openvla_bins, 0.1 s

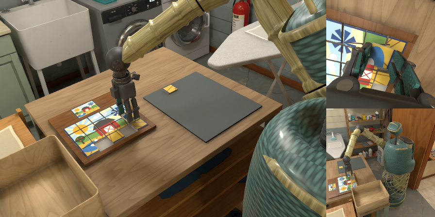R -133 16 1216, 9 80 60, 60 44 -67, 50. Base. Camera 794, -8 -80 -59

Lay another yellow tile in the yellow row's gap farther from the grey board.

116 138 117 128 128 128 104 128 128 128
